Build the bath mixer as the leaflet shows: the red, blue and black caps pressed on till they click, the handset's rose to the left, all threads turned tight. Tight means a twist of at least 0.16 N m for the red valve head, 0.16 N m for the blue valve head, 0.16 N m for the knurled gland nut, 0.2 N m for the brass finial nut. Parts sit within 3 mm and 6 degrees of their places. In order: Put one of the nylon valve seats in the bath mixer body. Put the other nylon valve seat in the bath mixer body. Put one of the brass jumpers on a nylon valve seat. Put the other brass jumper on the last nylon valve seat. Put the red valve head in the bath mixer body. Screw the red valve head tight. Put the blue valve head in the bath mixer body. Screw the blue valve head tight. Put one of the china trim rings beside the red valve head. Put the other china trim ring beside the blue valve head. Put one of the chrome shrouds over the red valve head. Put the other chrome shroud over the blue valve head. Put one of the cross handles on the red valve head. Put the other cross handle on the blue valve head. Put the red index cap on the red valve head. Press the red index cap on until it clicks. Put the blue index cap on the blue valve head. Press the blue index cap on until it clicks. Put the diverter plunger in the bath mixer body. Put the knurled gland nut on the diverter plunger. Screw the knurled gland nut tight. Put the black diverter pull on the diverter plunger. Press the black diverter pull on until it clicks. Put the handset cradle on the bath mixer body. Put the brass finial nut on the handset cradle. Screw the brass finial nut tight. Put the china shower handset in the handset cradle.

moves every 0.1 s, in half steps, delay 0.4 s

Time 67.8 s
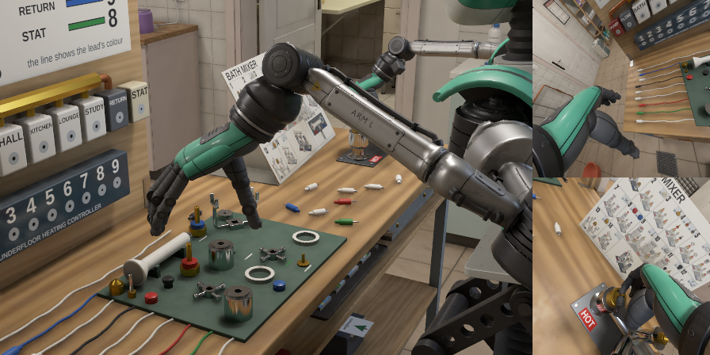C521 R558639699500600500400500507000t517535606i519553609m507544566r490541559l478541554e646583647 L479596454500600500600500498096t515512623i521394624m504394625r487393622l472396602e568579407

Rt500497500m500501503r500498503
Rt500500499i500504500m500501504r500498503
Rt500502500m500499505r500499503l500500502
R500494500
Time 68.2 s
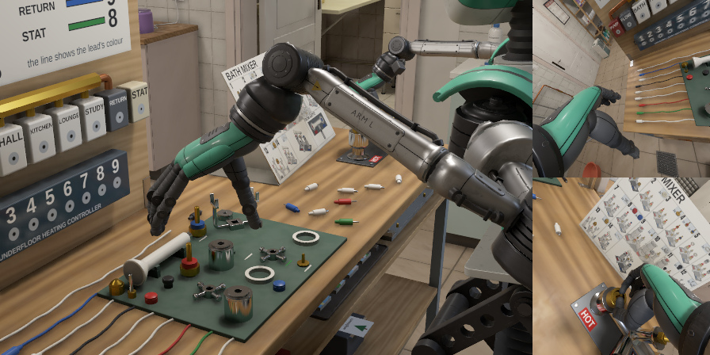C521 R558639699500600500400500507006t518531607i518559608m507544567r490541560l478541554e646583647 L479596454500600500600500498096t515512623i521394624m504394625r487393622l472396602e568579406

R500482500m500499503r500500502l500500502
R500464500r500500502
R500446500l500499501
R500430500r500501501
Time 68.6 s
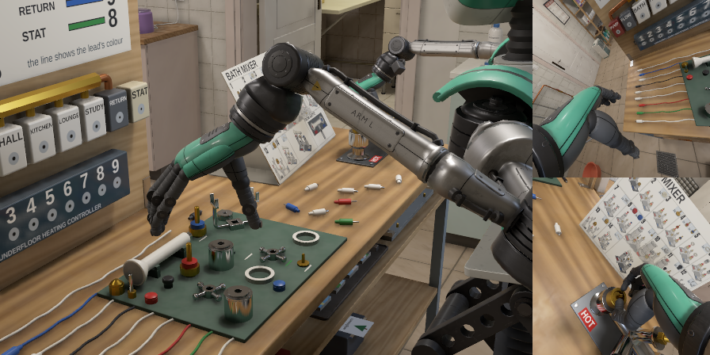C521 R558639699500600500400500507008t518531606i518563608m507544572r490539563l478541556e646583647 L479596454500600500600500498096t515512623i521394624m504394625r487393622l472396602e568579407

R500420500
R500426500l501499501
R500444500
R499466502
